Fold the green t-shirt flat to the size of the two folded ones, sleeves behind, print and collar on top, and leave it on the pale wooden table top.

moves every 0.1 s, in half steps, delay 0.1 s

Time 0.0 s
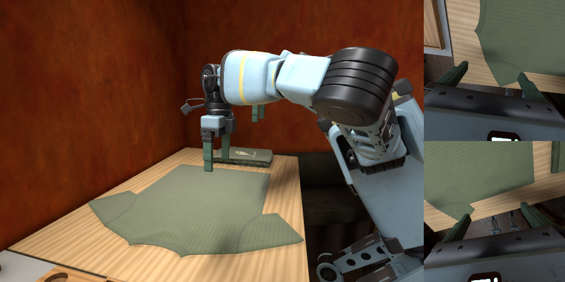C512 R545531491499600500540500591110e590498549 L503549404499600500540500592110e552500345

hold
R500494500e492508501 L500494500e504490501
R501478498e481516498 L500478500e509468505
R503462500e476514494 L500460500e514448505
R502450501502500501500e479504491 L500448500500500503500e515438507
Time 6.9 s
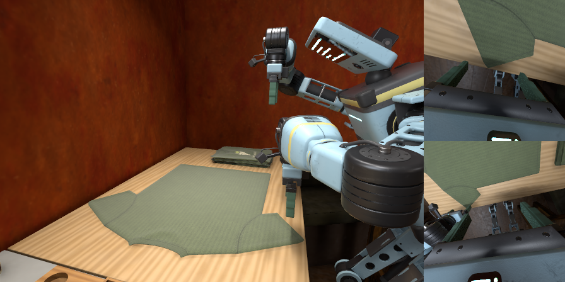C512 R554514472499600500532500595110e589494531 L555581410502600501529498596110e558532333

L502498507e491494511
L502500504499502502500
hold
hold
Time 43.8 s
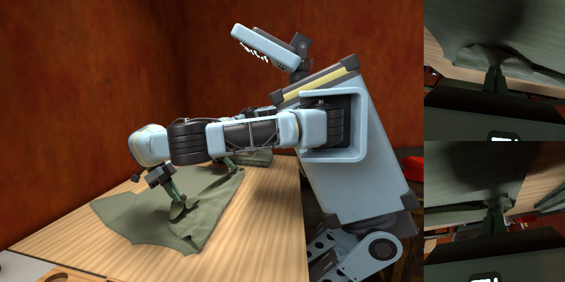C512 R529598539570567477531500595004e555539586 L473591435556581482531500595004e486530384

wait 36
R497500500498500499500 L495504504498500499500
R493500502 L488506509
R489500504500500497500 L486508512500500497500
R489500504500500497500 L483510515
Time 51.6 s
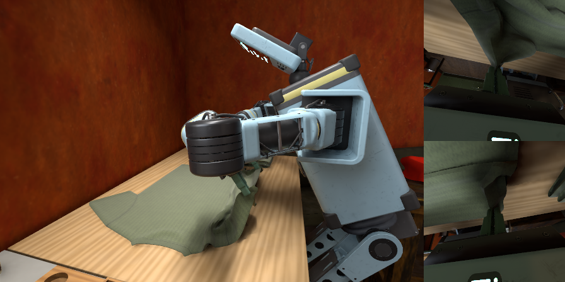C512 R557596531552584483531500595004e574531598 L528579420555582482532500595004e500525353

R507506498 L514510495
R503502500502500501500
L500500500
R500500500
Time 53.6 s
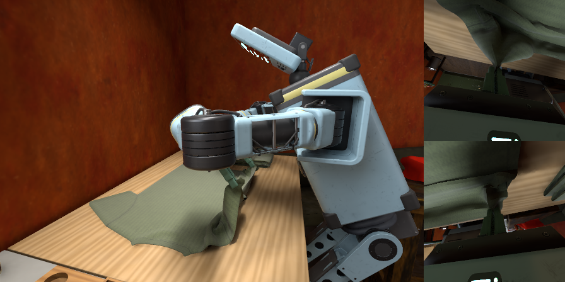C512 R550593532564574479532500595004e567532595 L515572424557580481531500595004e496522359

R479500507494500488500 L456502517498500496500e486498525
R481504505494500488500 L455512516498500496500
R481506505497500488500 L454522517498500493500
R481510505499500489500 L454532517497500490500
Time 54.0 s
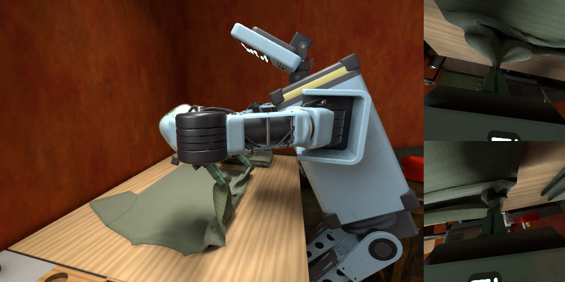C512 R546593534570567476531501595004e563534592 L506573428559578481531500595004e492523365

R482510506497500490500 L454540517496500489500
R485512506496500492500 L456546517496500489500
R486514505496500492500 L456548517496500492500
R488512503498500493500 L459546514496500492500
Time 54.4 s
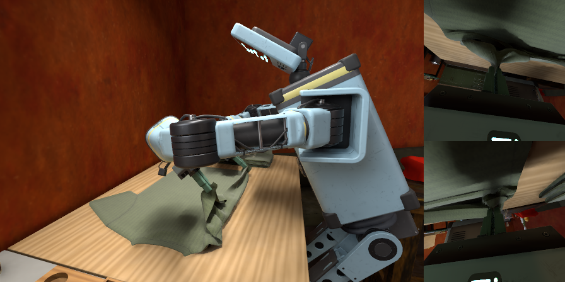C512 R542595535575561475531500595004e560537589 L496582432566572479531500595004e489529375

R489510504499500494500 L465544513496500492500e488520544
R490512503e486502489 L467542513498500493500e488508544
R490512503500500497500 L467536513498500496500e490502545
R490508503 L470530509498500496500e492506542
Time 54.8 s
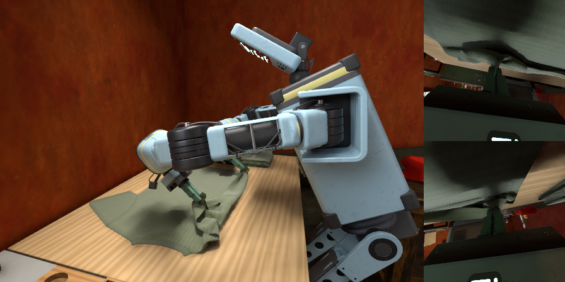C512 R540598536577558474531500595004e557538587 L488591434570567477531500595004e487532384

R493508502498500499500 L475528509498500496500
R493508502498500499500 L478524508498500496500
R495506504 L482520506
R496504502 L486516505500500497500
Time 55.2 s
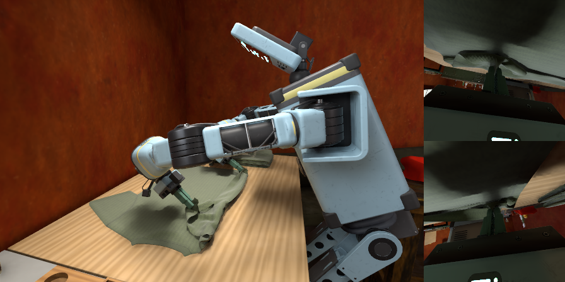C512 R538600536578557474532500595004e556539586 L482597436572565476531500595004e486535392

hold
R498502499500498497500 L499502502
R500500500
R500500500500500500500
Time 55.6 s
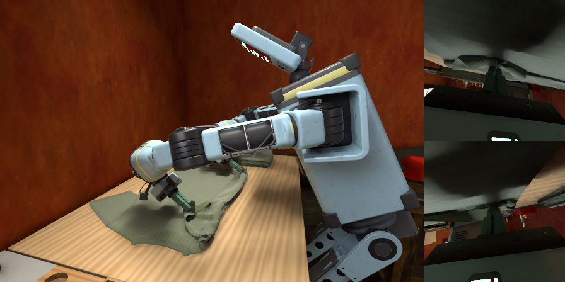C512 R537600536579556474531500595004e555539585 L481598437573564476531500595004e486536393

hold
hold
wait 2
R497496500 L500492500
R496490502 L501482498500500503500e496478492
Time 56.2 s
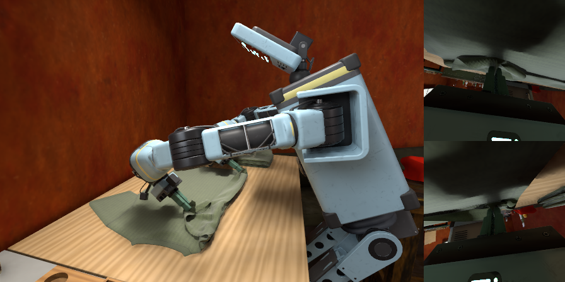C512 R537600537579556474531500595004e555539585 L481598437573564476531500595004e486536393

R492486504 L500474497e495464494
R490484503500500503500 L501468496500500503500
R488482503 L500466497500500503500
R489484504 L500468497500500503500
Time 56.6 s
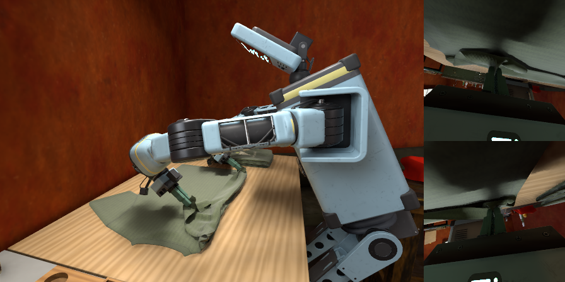C512 R536597537578557474531500595004e555537586 L482592436571566476531500595004e485530390

R486486505502500501500 L497474500502500504500
R486490505 L492482501502500504500
R486498505500500503500 L486496502502500504500
R486504505 L481508505502500504500
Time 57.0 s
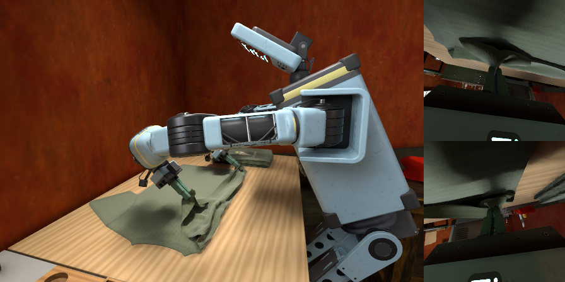C512 R533594538577558475531500595004e554536585 L480587436570568477531500595004e485527389

R486510505 L479520507
R488514503 L477526507498500499500
R489514504500500497500 L477528507
R489512504 L479526507
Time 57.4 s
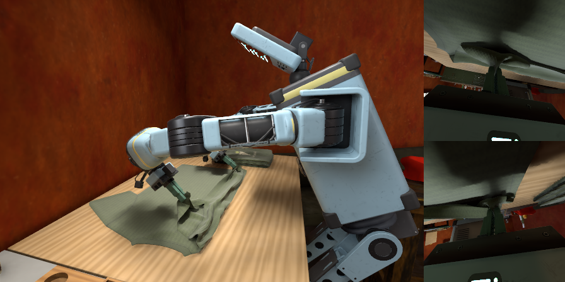C512 R530596539577558474531500595004e552538583 L476592438569568477531500595004e485531395

R489512504 L482524506498500499500
R490512503498500499500 L482520506
R490510503e487498490 L486518505
R490508503501500498500e486492489 L489514504
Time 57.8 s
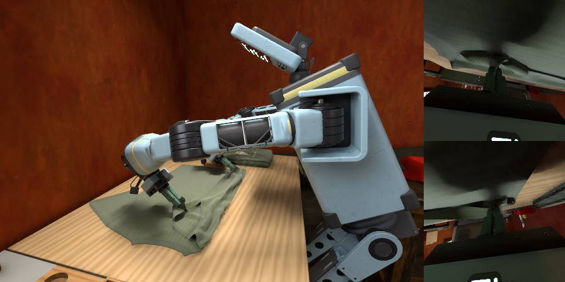C512 R528599540578557474531501595004e550539581 L472596439570568477531500595004e485535401

R493504502e489492491 L490510503500500497500
R496504502e492492494 L492508501
R497502500498500499500e494494495
L499502502
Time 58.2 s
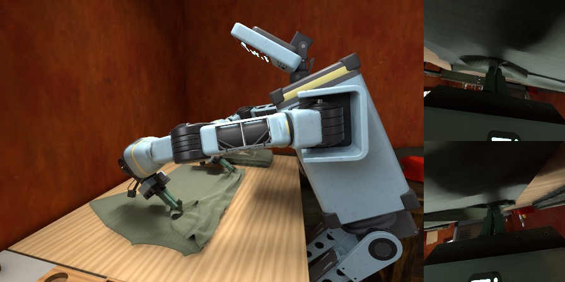C512 R526600540578556474531500595004e548537579 L470599439571567477531500595004e485536404

R500500500
hold
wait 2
R500500500500500500510 L500500500500500500510
R500500500500500500509 L500500500500500500509
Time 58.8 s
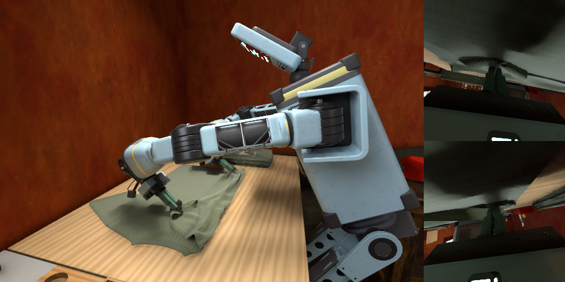C512 R526600540579556474531500595004e548537579 L470599440571567477531500595004e485536404

hold
hold
R499500502 L497500500500500503500
R489502504502500507500 L488502503502500507500
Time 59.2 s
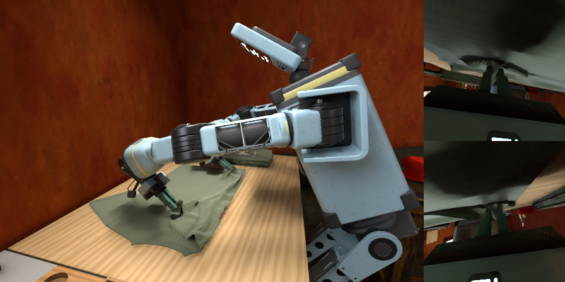C512 R526600540579556474531500595013e548537579 L470599440570567477531500595013e485536404

R479504507504500511500 L477504507505500514500
R471504508505500516500 L469506511507500521500
R467504510507500521504 L465504513508500522504
R465502513509500527500 L462502513507500523500e496478502
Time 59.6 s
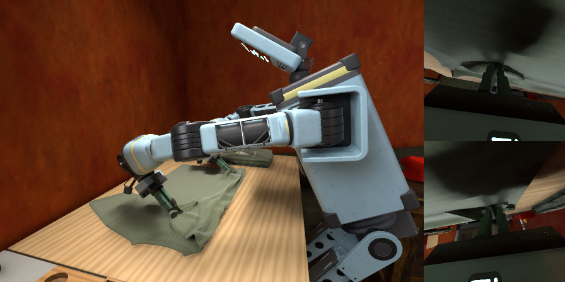C512 R521601542572565476531500595017e547535579 L463600442561577480531500595014e485534404

R462500513509500530507 L459500514508500526510
R458492515510500533500 L458494515511502529500
R452484516511500534510 L456488514511500531510
R447474519513500535500 L453478514511500531500
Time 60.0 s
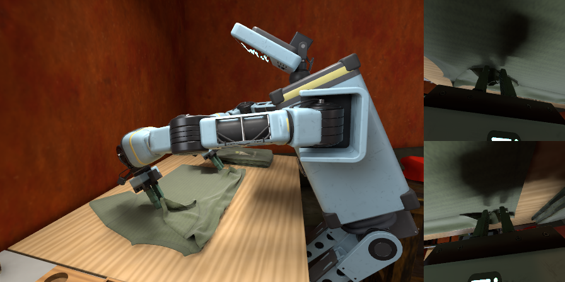C512 R511599545554582482531500595034e549530582 L454599445544589486531500595034e484529402

R443466524513500535500e509458512 L451466515511500531500
R441456527512500537500e509456512 L452458516511500531500
R441450527512500537500e511460511 L452452516509500530500
R443450524511500534500e513464510 L452450513509500530500
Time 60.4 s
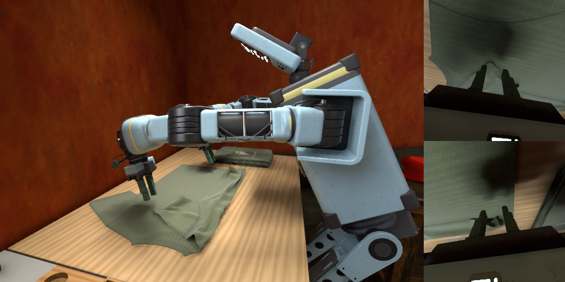C512 R499590551530595490531500595034e551522585 L444590448522597493531500595034e484522398

R450454522509500530500 L455454513509500527500
R458464518509500525500 L463466509508500522500
R468472515507500521500 L471474508506500518500
R483486509 L485486503504500511500
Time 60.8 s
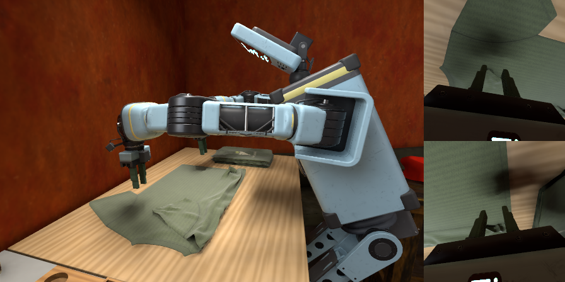C512 R489582555511599496531500595034e553517586 L436582450505600498531500595034e485517395

hold
hold
hold
hold
R514502495500500497497
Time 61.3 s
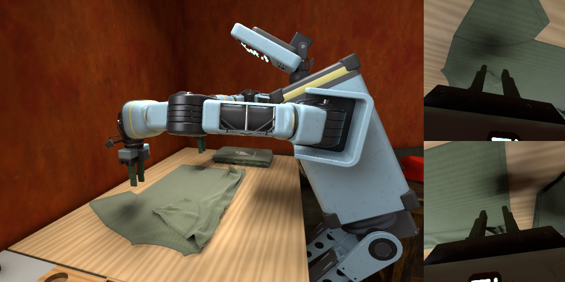C512 R489582555510599497531500595034e553516586 L435581450504600499531500595034e485516394

R529502489498500496494
R544502483498500493500
R557502479497500490494e525494517
R568504474496500489500e528494519
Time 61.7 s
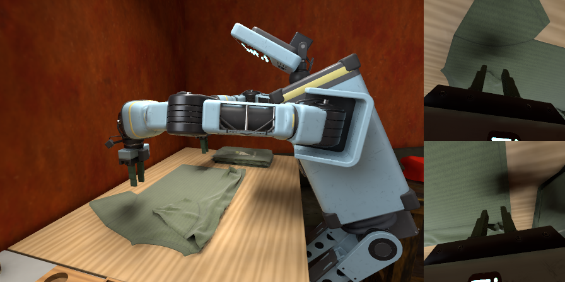C512 R496582552514599496531500595022e557516589 L435581450504600499531500595034e485516394

R578504472495500486493 L499500502
R585512470495500484500
R582512470495500484497
R581518471495500484500
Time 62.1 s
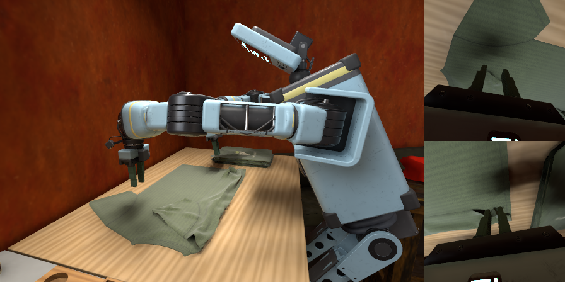C512 R513584546523597492531500595012e563517593 L435581450504600499531500595034e485516394

R577524473495500484500e519510512
R563530478494502485500
R549532483495500486500
R535534487495500486500
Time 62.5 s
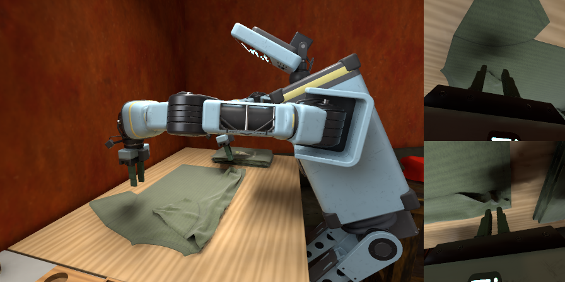C512 R528589541534593489531500595012e566521595 L435581450504600499531500595034e485516394

R525536491496500489500
R514534495496500489500
R507530498497500490500
R504524498498500493500
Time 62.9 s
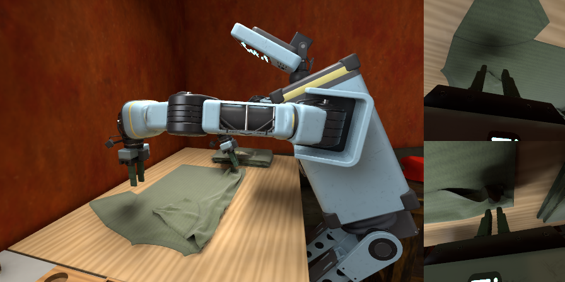C512 R532597539542590486531500595012e565525594 L435581450504600499531500595034e485516394

R503518500498500496500
R496514502
R485512506
R475510509
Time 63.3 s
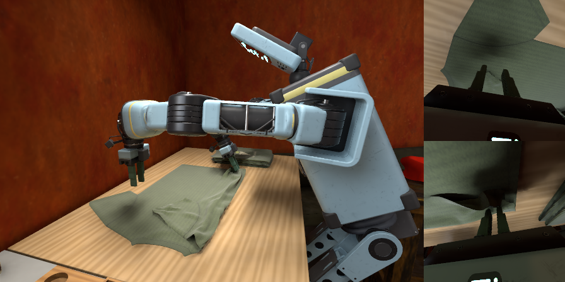C512 R532600539545588485531500595012e563527593 L435581450504600499531500595034e485516394

R471508511
R467506513e485496491
R466504514502500504500
R466504517
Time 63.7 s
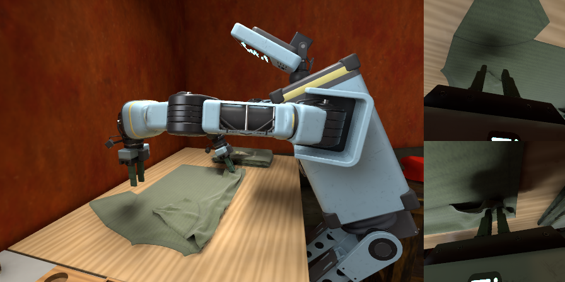C512 R526602542544588485531500595012e560527591 L435581450504600499531500595034e485516394

R468504518501500506500
R468504518501500506500
R467504520502500507500
R467504520502500507500
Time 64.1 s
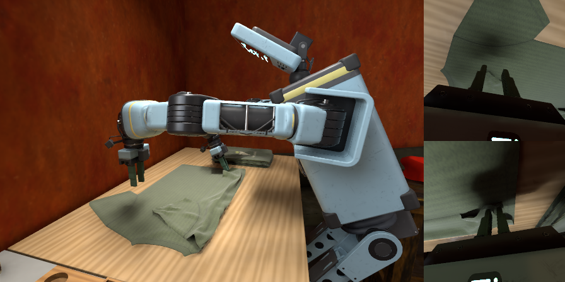C512 R519603546541590486531500595012e558528590 L435581450504600499531500595034e485516394

R467502520504500508500
R467500520504500511500
R467500520505500514500
R467494520505500516500e497486500
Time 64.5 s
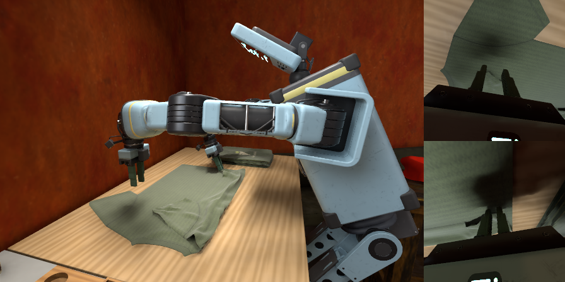C512 R512603550535593489531500595012e557527589 L435581450504600499531500595034e485516394

R464486517505500516510
R458474515505500519500
R453464514508500522518
R452458516508500522500
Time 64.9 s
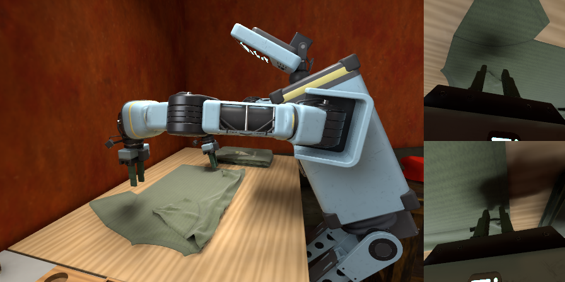C512 R503599554522597492531500595029e557523589 L435581450504600499531500595034e485516394

R453460514507500521500
R460468512505500519500
R471478511505500516500
R485488506
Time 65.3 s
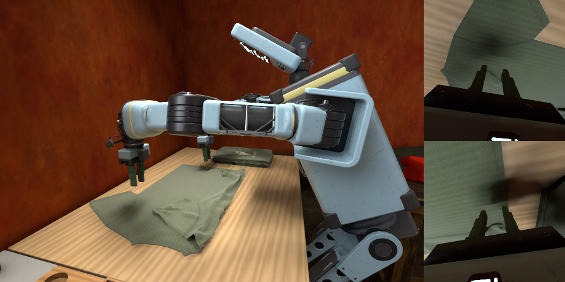C512 R494592557507600497531500595034e558520590 L435581450504600499531500595034e485516394

hold
hold
hold
R492500504500492500497 L490502503500500503500
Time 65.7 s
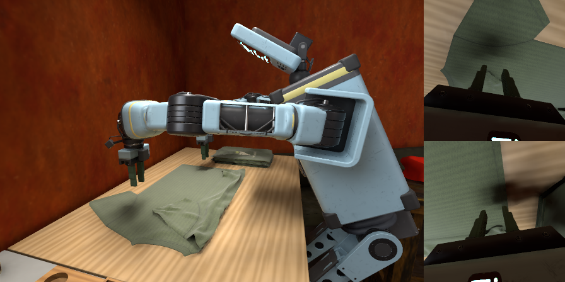C512 R493591557505600498531500595034e558520590 L435581450504600499531500595034e485516394

R484500508500484500497 L481502505501500506500e500494513
R478500508500478500500 L474504508502500507500
R475500509499476502500 L470504509503500510500
R475500509499474502500 L468508508503500510500
